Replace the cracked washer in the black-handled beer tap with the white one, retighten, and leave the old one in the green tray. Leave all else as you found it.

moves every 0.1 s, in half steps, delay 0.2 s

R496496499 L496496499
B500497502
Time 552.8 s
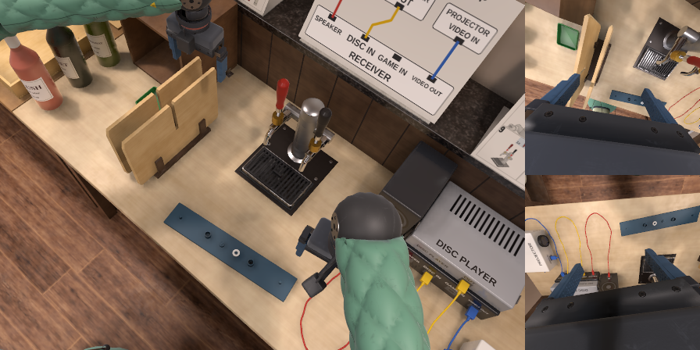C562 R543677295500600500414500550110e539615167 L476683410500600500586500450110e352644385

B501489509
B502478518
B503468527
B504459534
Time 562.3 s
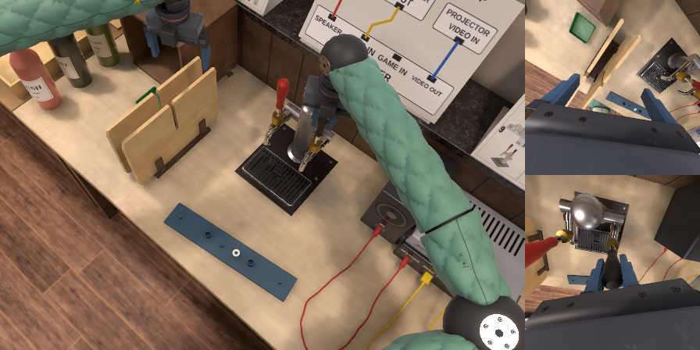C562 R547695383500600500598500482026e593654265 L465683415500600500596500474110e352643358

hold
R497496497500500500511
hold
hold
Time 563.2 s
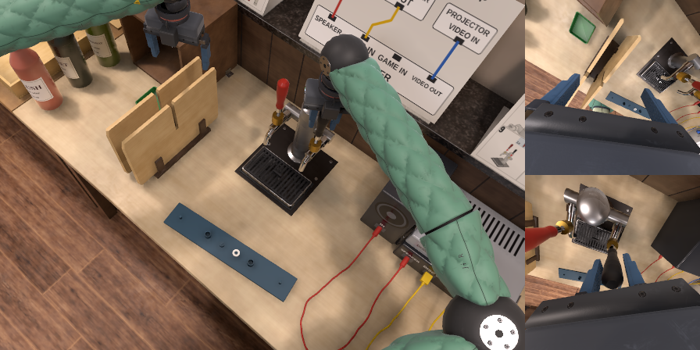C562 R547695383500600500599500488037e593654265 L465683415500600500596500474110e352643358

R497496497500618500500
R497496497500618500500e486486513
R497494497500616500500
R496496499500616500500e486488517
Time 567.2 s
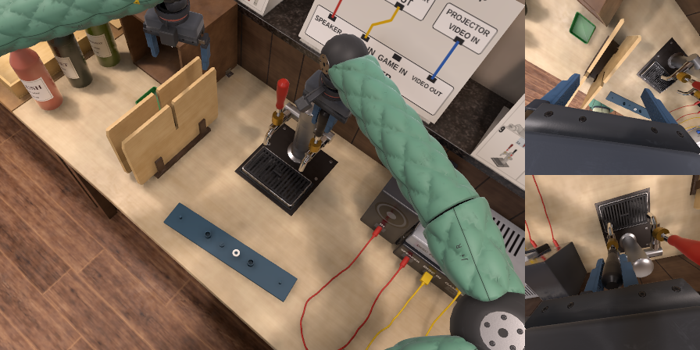C562 R547695383500600500412500547027e587635261 L465683415500600500596500474110e352643358

R497496497500384500500
R497496495500380500500e506538526
R497496497500380500500
R497496497500380500500e504536526
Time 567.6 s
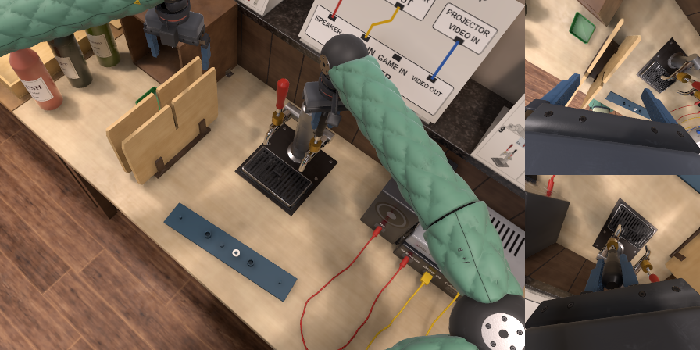C562 R547695383500600500406500467027e589641262 L465683415500600500596500474110e352643358

R497496497500382500500
R497496497500382500500e502534525
R497496497500382500500
R497496495500382500500e503534523
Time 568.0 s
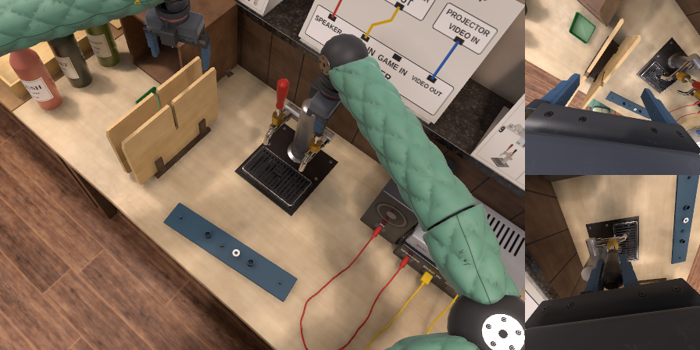C562 R547695383500600500462500408027e591646263 L465683415500600500596500474110e352643358

R497496497498380500500
R497496497498380500500
R497496497500382500500e499528522
R497496495500382500500
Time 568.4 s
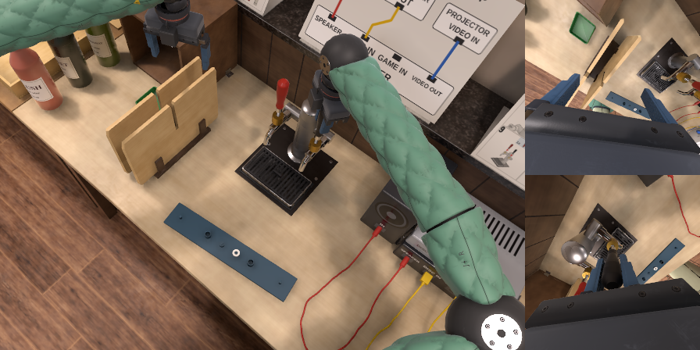C562 R547695383500600500533500406027e592650264 L465683415500600500596500474110e352643358

R497496497498384500500
R497496497498390500500
R497496497500412500500
R497496495500450500500
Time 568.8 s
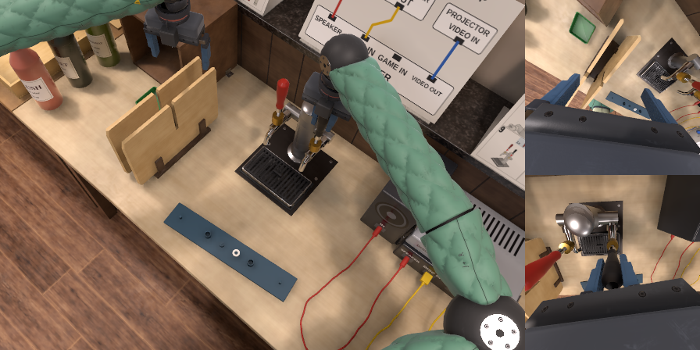C562 R547695383500600500592500460027e593653264 L465683415500600500596500474110e352643358

hold
hold
R497496497500502500510
hold
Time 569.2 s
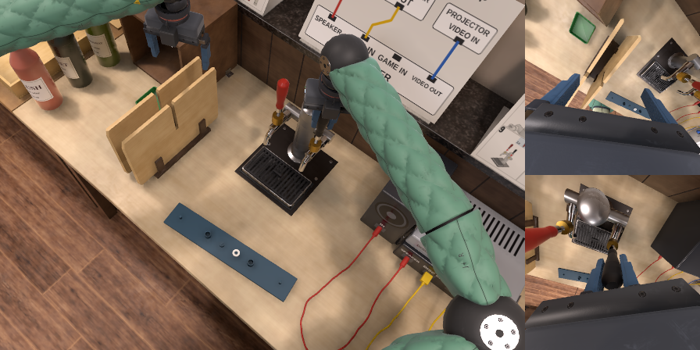C562 R547695383500600500600500491027e593654264 L465683415500600500596500474110e352643358

hold
hold
R498496500500506500500
R498498500500542500500
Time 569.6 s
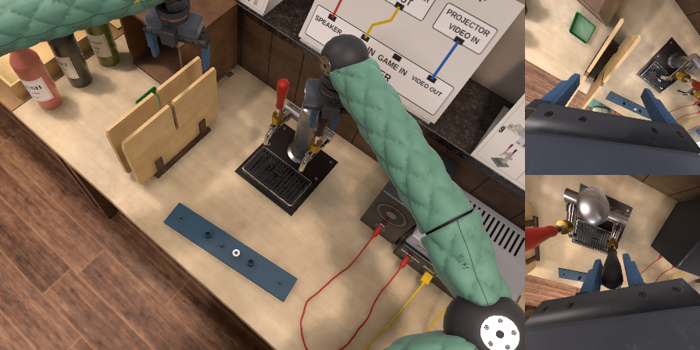C562 R547695383500600500600500490037e594654264 L465683415500600500596500474110e352643358

R496496499500584500500
R497496497500612500500e488490514
R497494497500620500500
R499498498500620500500
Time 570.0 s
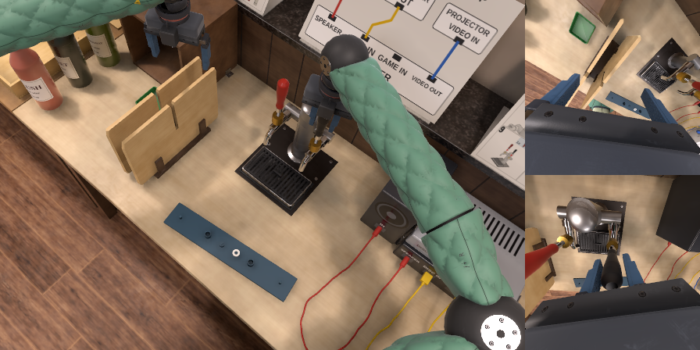C562 R547695383500600500589500454037e593652264 L466683415500600500596500474110e352643358

R496496499500618500500e486486515
R497496497500616500500
R497496497500618500500e486488515
R496494499500618500500
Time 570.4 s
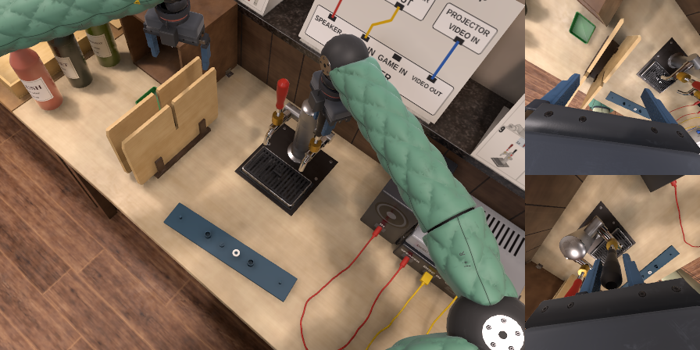C562 R547695383500600500514500401037e591647263 L465683415500600500596500474110e352643358

R496496499500620500500
R499496498500620500500e484484515
R499496498500620500500
R499496498500620500500
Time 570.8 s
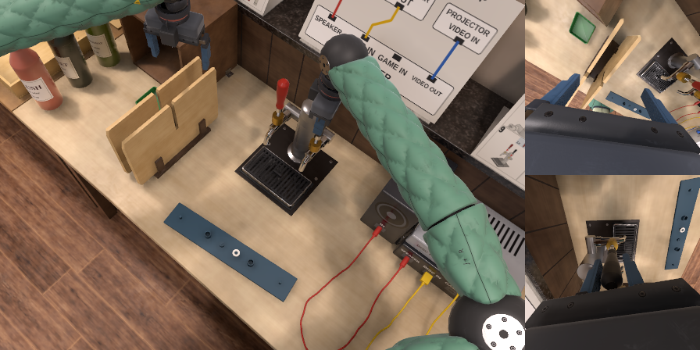C562 R547695383500600500445500417037e590643262 L465683415500600500596500474110e352643358

R496494499500618500500e480480516
R496496499500618500500
R497496497500618500500
R499496498500618500500e480480516
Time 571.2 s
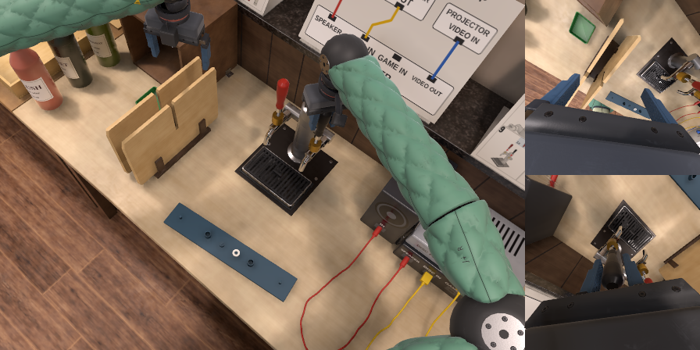C562 R547695383500600500400500496037e587636261 L465683415500600500596500474110e352644358

R497496497500618500500
R499498498500620500500
R496494499500620500500e473474516
R497496497500618500500
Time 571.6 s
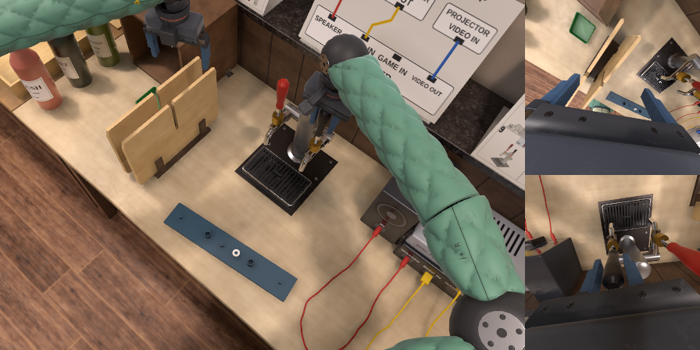C562 R547695383500600500430500571037e583630260 L466683415500600500596500474110e352643358

R496496499500616500500
R497496497500620500500e469472517
R498494500500616498500
R499496498500574498500
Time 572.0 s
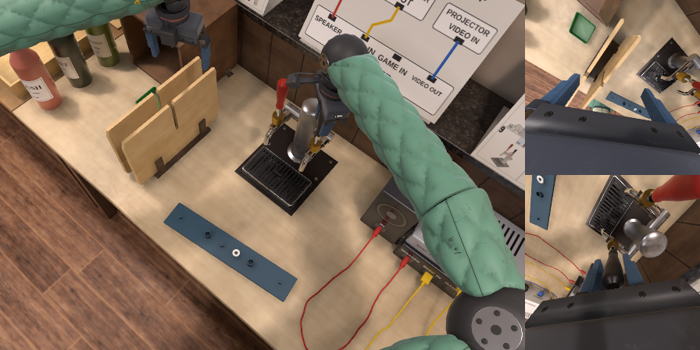C562 R547695383499600500507500600037e578622260 L465683415500600500596500474110e352643358

R497496497500532500500
hold
R498496500
R498496500500500500464
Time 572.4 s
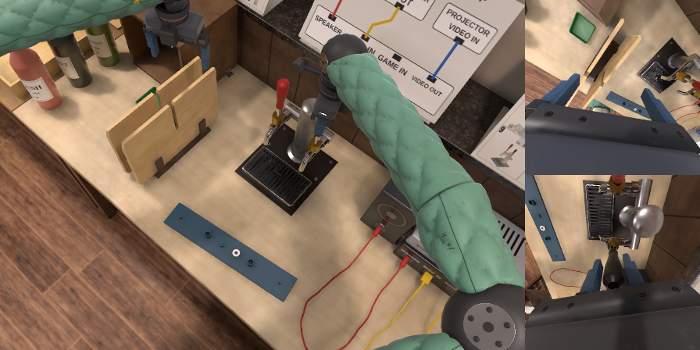C562 R547695383500600500539500592037e576619259 L465683415500600500596500474110e352643358

hold
hold
hold
hold
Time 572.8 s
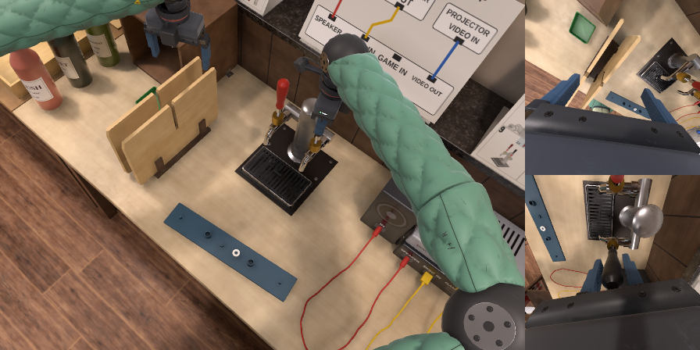C562 R548695383500600500540501592027e576619260 L465683415500600500596500474110e352643358

hold
R497496497500494500500e503520521
R497496497500458500500e527552523
R497496497500414500500e536568523
R497496497502388500500
R495496497502380500500
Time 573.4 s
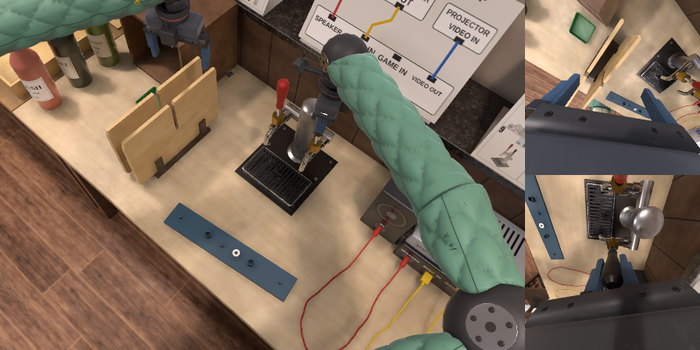C562 R547695383500600500530500595027e578622260 L465683415500600500596500474110e352643358

R495496497500384500500e517546525
R495496497500388500500
R497496497500388502500e505528522
R497496497500386500500
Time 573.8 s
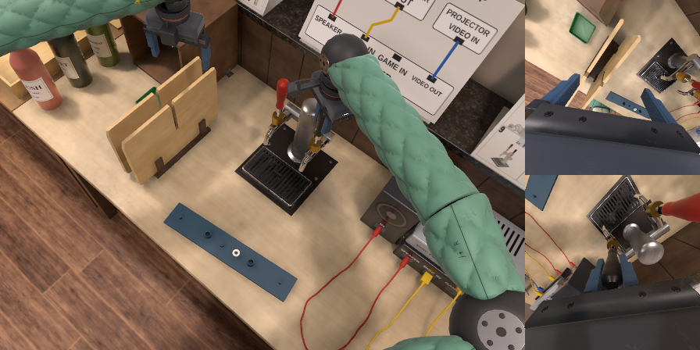C562 R547695383501600500444500583027e585633261 L465683415500600500596500474110e352643358

R495496497500382500500
R497496495500382500500e511542523
R497496495500382502500
R497496495500382502500
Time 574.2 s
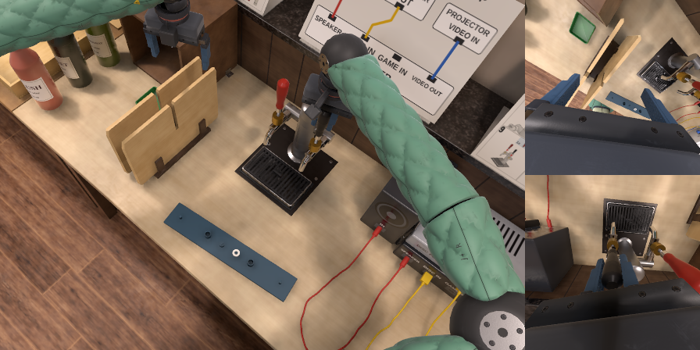C562 R547695383501600500401501516027e587637261 L465683415500600500596500474110e352643358

R497496495500382500500e506536524
R497496497500382500500
R497496497500382502500
R497496497500380502500e503536523
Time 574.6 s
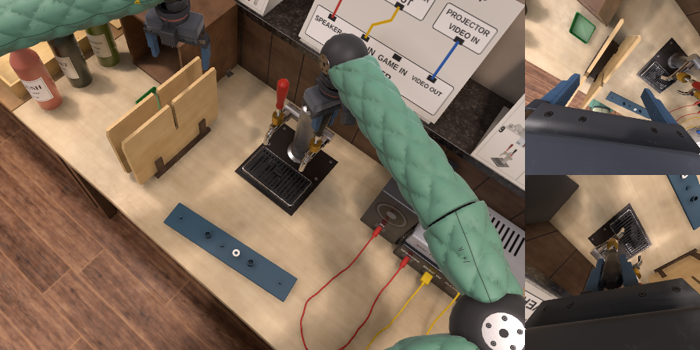C562 R547695383501600500422500438027e590642262 L465683415500600500596500474110e352643358

R497496495500382500500
R497496495500382500500e503536523
R497496497500380502500
R499496498500380502500
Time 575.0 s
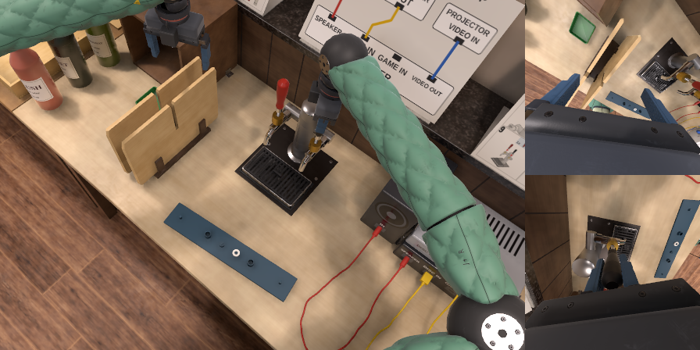C562 R547695383501600500493500400027e591647263 L465683415500600500596500474110e352643358

R497496497500382500500e501530523
R497496497500382500500
R499496498500382500500e498528524
R499496498500384500500
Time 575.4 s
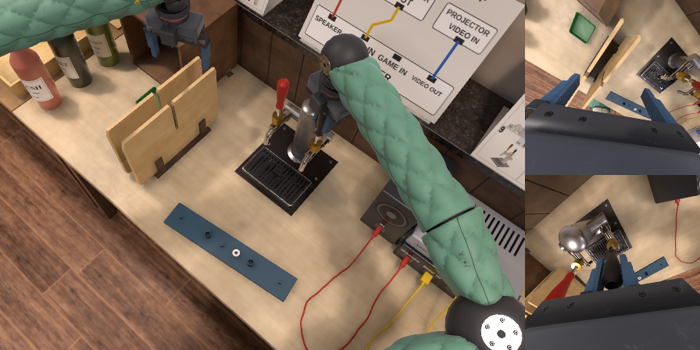C562 R547695383500600500570500429027e593652264 L465683415500600500596500474110e352643358

R499496498500414500500
R497496497500458500500e495516521
hold
hold
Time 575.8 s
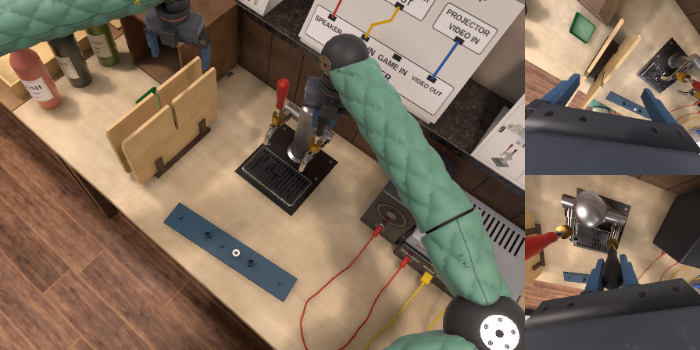C562 R547695383500600500599500489027e594654265 L465683415500600500596500474110e352643358

R497496497500502500510
hold
hold
hold
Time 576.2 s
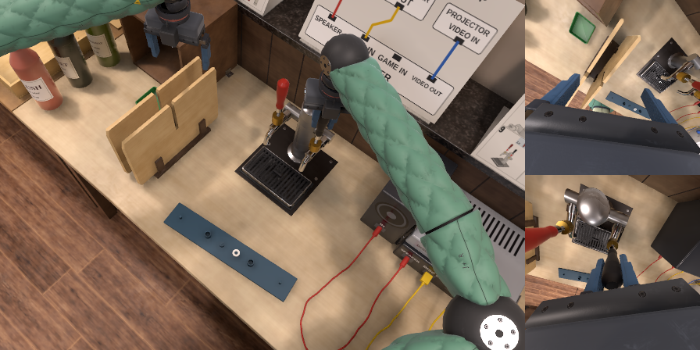C562 R547695383500600501600500490034e594655265 L466683415500600500596500474110e352643358

R498496500
R498496500500532500500
R498496500500578500500e488492516
R497496497500610500500
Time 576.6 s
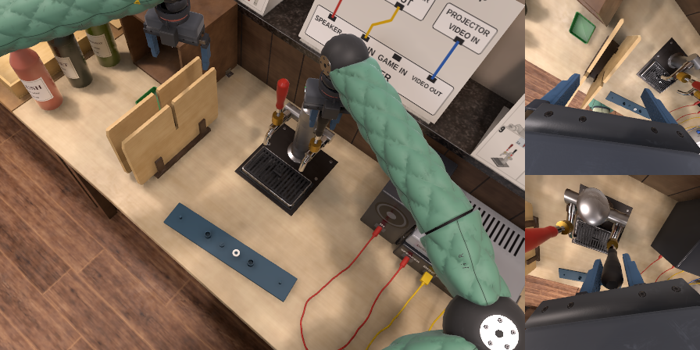C562 R547695383500600500599500489037e594655265 L465683415500600500596500474110e352643358

R497496497500618500500e488490516
R497494497500618500500
R496496499500620500500e486488515
R496496499500620500500
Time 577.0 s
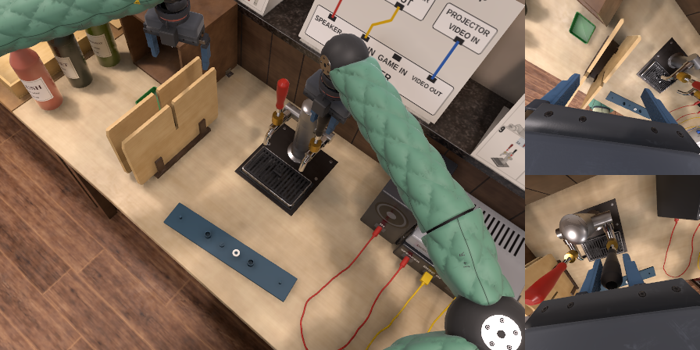C562 R547695383500600500557500418037e592650264 L465683415500600500596500474110e352643358

R497496497500618500500e486488515
R499496498500618500500
R499498498500616500500
R496494499500618500500e484484515
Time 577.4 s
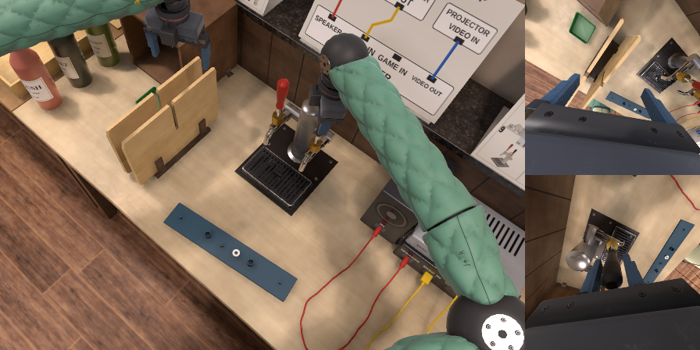C562 R547695383500600500477500403037e591646263 L465683415500600500596500474110e352643358

R497494497500620500500
R497496497500620500500
R497496497500618500500e482484516
R496496499500618500500
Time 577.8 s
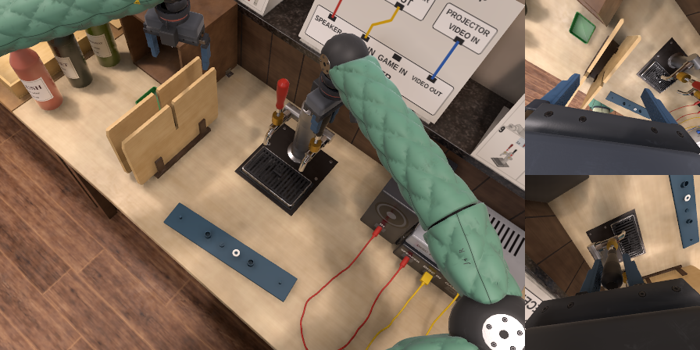C562 R547695383500600500418500443037e590642262 L465683415500600500596500474110e352643358

R498498500500618500500
R499496498500618500500e480478516
R497496497500618500500
R497496497500618500500
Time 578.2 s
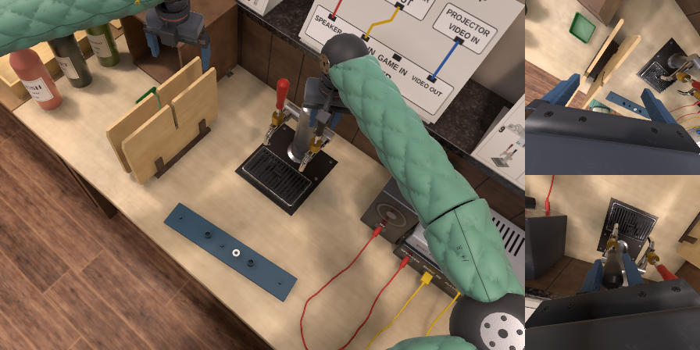C562 R548695383500600500406500533037e586635261 L465683415500600500596500474110e352643358

R496496499500616500500e477478517
R498494500500618500500
R499496498500620500500
R497496497500616500500e471474518
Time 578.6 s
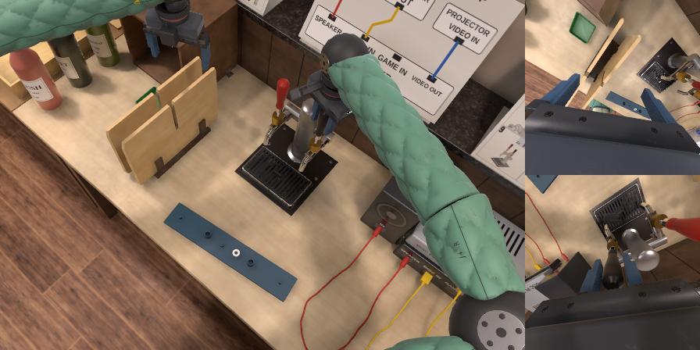C562 R547695383500600500462500592037e583628260 L465683415500600500596500474110e352643358

R497496497500614500500
R498496500500584498500
R497496497500540498500
R497496497
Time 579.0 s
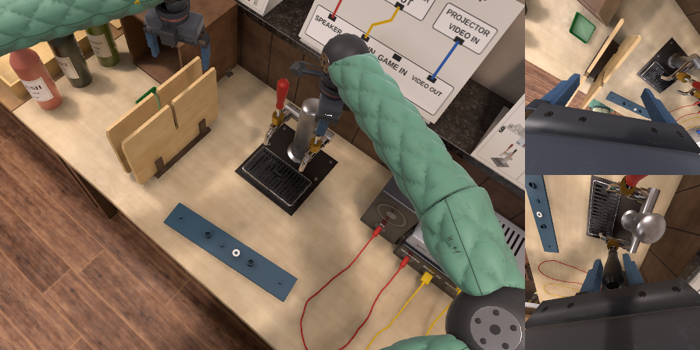C562 R547695383500600500535500594037e578621260 L465683415500600500596500474110e352643358

R499496498
R498496500500500500464
hold
hold
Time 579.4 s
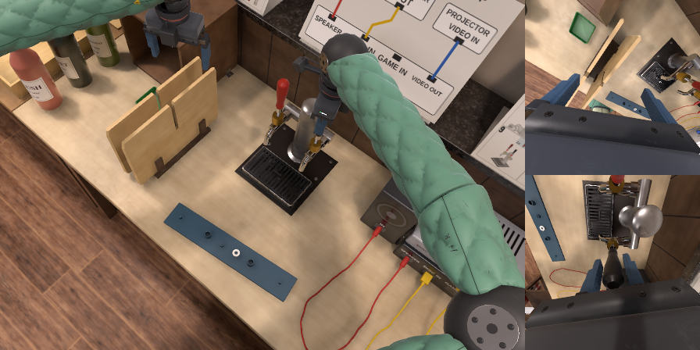C562 R548695383500600500539500592037e577620259 L466683415500600500596500474110e352643358

R497496497
R497496497500498500500
R497496497500466500500e523552524
R497496497500422500500e535570525
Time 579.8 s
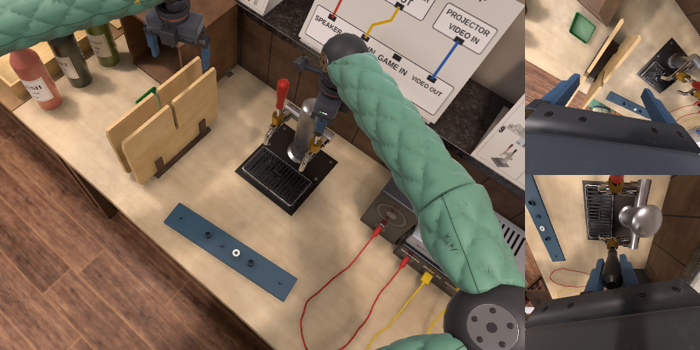C562 R548695383500600500539500592027e577620260 L465683415500600500596500474110e352643358

R499496498500390502500
R497496497500382500500
R495496497500382500500
R497496497500388500500
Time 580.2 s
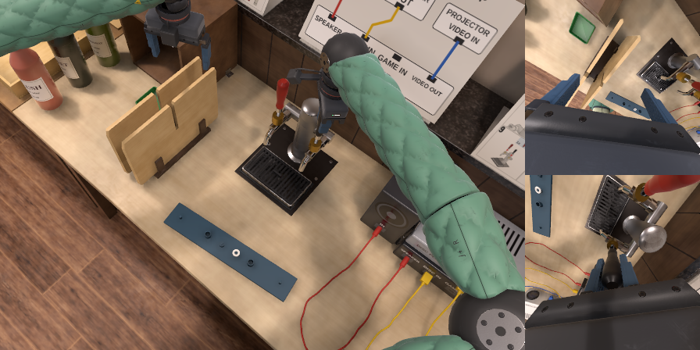C562 R548695383500600500475500597027e583630260 L466683415500600500596500474110e352643358

R497496497500390502500
R497496497500386502500
R497496497500384500500
R497496497500382500500e506536524
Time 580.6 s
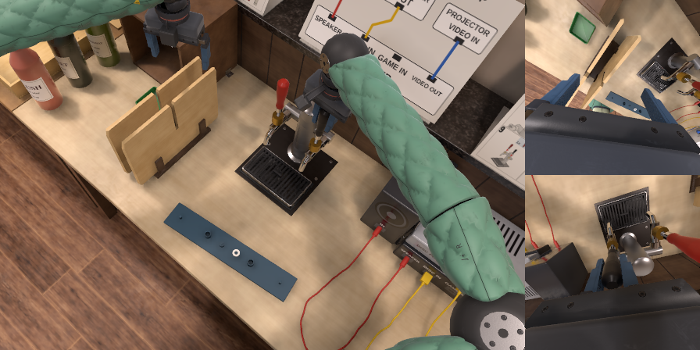C562 R548695383500600500419500558026e586634261 L465683415500600500596500474110e352643358

R497496497500382500500
R497496495500382500500e506538526
R497496497500382500500
R497496497498380500500e504538526
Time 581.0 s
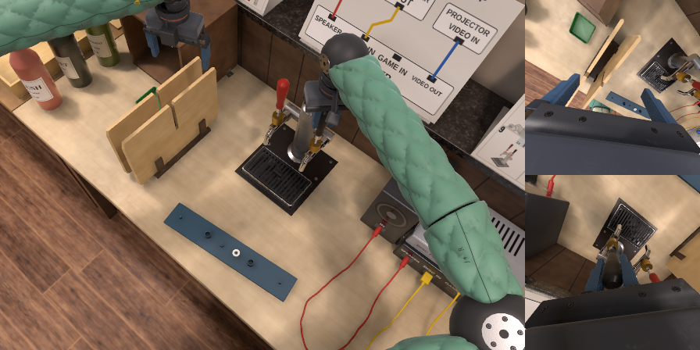C562 R547695383500600500405500469026e589641262 L465683415500600500596500474110e352643358

R497496497500380500500
R497496497500382500500
R499496498500382500500e501530523
R499496498500380500500
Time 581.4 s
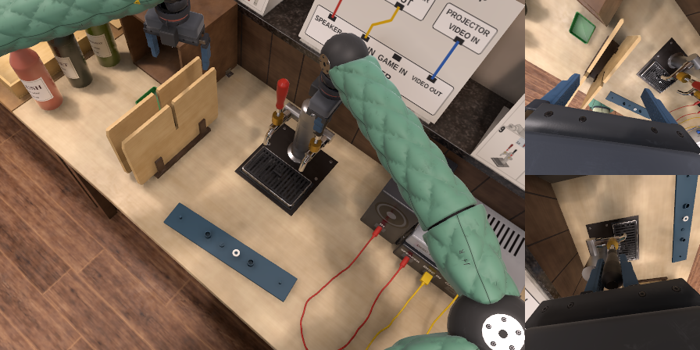C562 R547695383500600500459500409026e591646263 L466683415500600500596500474110e352643358

R499496498500382500500e501532523
R499496498500384500500
R499496498500384500500e498528526
R497496497500380500500
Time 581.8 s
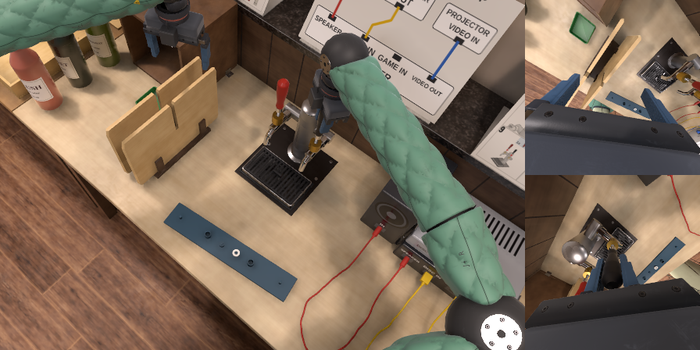C562 R547695383500600500540500409026e592650264 L465683415500600500596500474110e352643358

R497496497500382500500
R499496498500388500500
R499496498500408500500
R499496498500446500500
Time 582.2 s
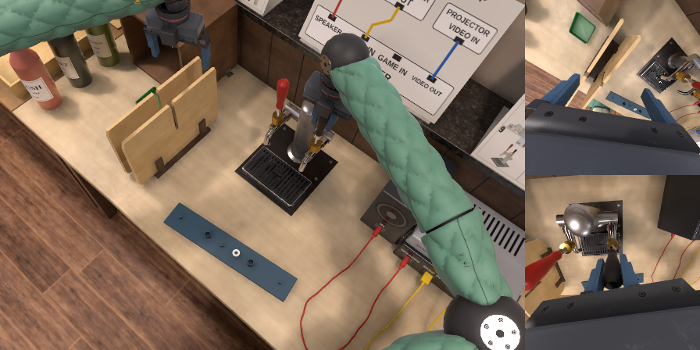C562 R547695383500600500594500467026e593653264 L466683415500600500596500474110e352643358

hold
hold
R497496497500500500510
hold
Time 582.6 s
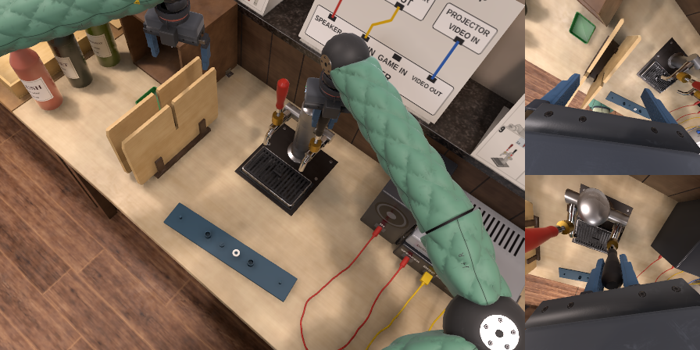C562 R547695383500600500600500491026e593654264 L465683415500600500596500474110e352643358

hold
hold
R496496499500504500500
R496498499500538500500
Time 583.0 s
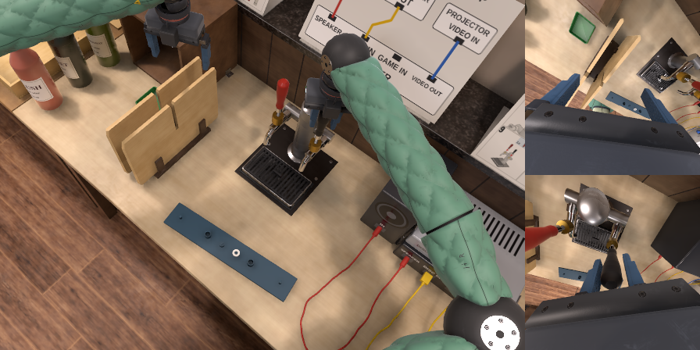C562 R548695383500600500600501491036e593654264 L466683415500600500596500474110e352643358

R496496499500582500500e487492518
R499496498499610498500
R499494498499616498500e486488515
R497496497500620500500
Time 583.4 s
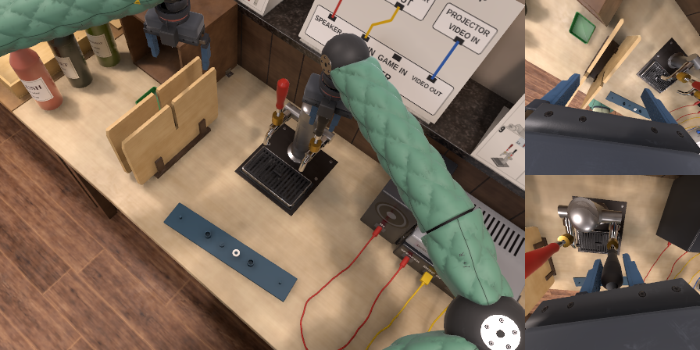C562 R548695383500600500585500447036e593651264 L465683415500600500596500474110e352643358

R496498499502620500500
R498496500500620500500e486484513
R497496497500618500500
R497496497500620500500e486488515
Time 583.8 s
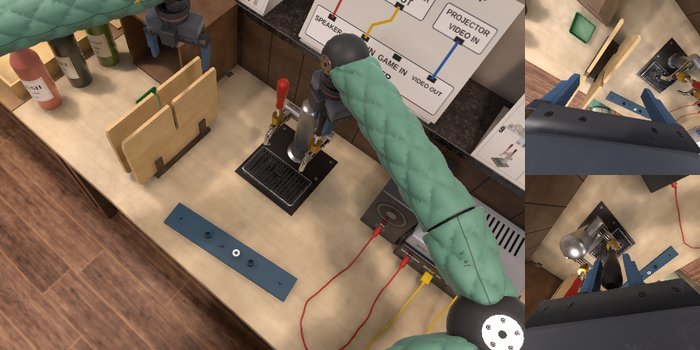C562 R548695383500600500517500401036e591646263 L465683415500600500596500474110e352643358

R497496497500616500500
R498496500500618500500
R498494500500618500500e482482516
R497496497498620500500
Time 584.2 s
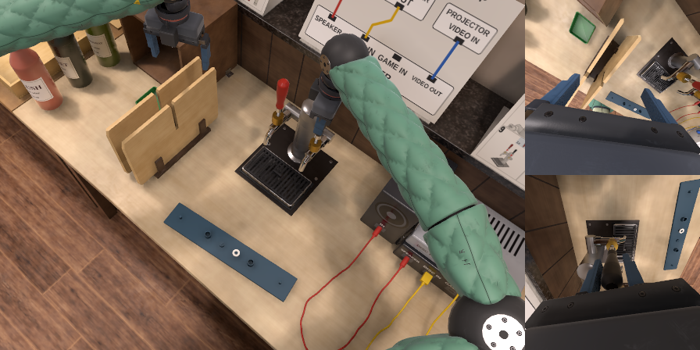C562 R548695383500600500447500415036e590643262 L465683415500600500596500474110e352643358

R497496497500618500500e482484516
R496496499500618500500
R499496498500618500500
R499496498500620500500e480478516
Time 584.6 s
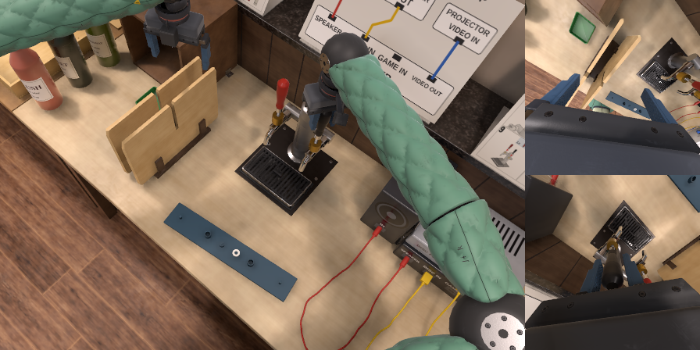C562 R547695383500600500400500493036e587636261 L465683415500600500596500474110e352644358

R497494497500620500500
R497496497500618500500
R496496499500618500500e473476518
R496496499500616500500
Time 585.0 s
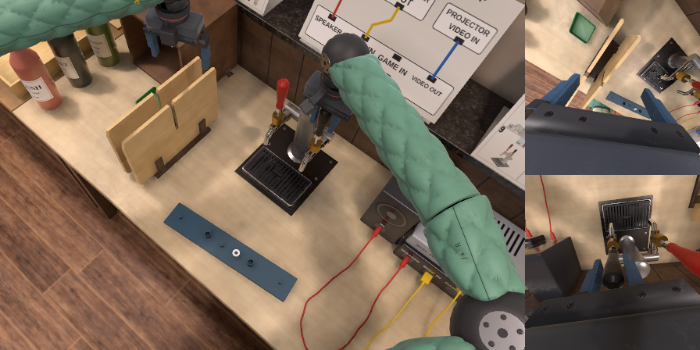C562 R548695383500600500429500571036e583629260 L465683415500600500596500474110e352643358

R496496499500616500500
R499496498500620500500e469472519
R499496498500618498500
R497496497500582498500
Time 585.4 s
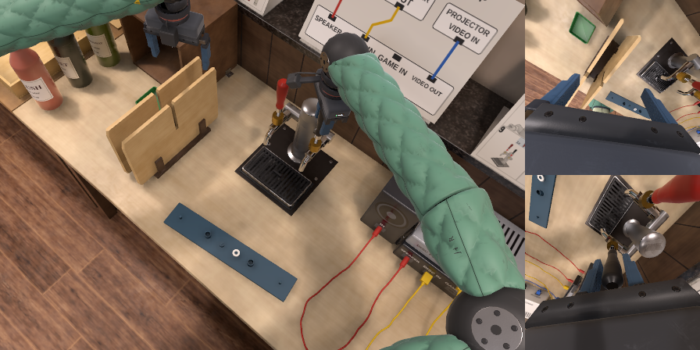C562 R547695383499600500503500600036e578622260 L465683415500600500596500474110e352643358

R497494497500536500500
R499496498
hold
R496498499500498500464
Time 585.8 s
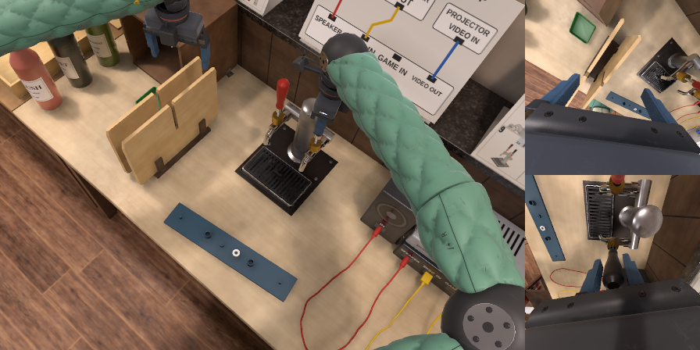C562 R548695383500600500540500592036e576618259 L465683415500600500596500474110e352643358

hold
hold
R497494497
R497494497500498500500
